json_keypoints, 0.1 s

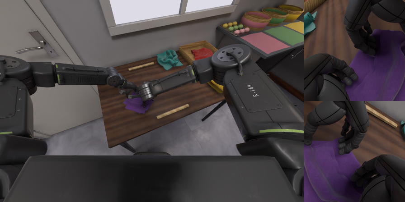R 457 48 797, -15 9 -98, 99 1 -15, 50, tips 12 8 104, 18 71 106, 4 71 106, -10 71 103, -23 72 92. L 501 127 797, -15 9 -98, -62 77 17, 50, tips 13 -8 104, 18 -70 106, 3 -71 105, -10 -71 102, -23 -73 92. Base. Head 0 58. Camera 123 1 1335, 53 0 -85, 0 -100 0
{"right": {"points": [475.2, 37.8, 915.5, 422.0, 47.9, 802.8, 491.4, 48.7, 792.0], "thumb": [12.5, 7.8, 104.2], "index": [17.7, 70.6, 105.7], "middle": [3.5, 70.7, 105.6], "ring": [-10.2, 70.9, 102.6], "little": [-23.4, 72.4, 91.9]}, "left": {"points": [519.2, 115.8, 915.2, 479.3, 153.9, 803.0, 522.8, 100.2, 791.2], "thumb": [12.8, -7.8, 104.3], "index": [17.7, -70.3, 105.6], "middle": [3.3, -70.7, 105.4], "ring": [-10.4, -71.1, 102.5], "little": [-23.0, -72.9, 92.2]}, "base": [0.0, 0.0, 0.000], "head": [0.002, 1.011]}

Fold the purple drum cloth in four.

{"right": {"points": [481.2, 35.6, 917.6, 426.9, 46.7, 805.5, 496.2, 47.6, 794.1], "thumb": [12.6, 7.9, 104.2], "index": [18.1, 69.9, 105.4], "middle": [3.6, 70.9, 105.6], "ring": [-10.2, 71.1, 102.6], "little": [-23.2, 71.8, 91.5]}, "left": {"points": [523.3, 115.2, 918.5, 488.7, 157.9, 806.3, 526.3, 100.3, 794.4], "thumb": [12.9, -7.8, 104.3], "index": [17.7, -70.4, 105.6], "middle": [3.2, -70.7, 104.7]}, "head": [0.003, 1.010]}
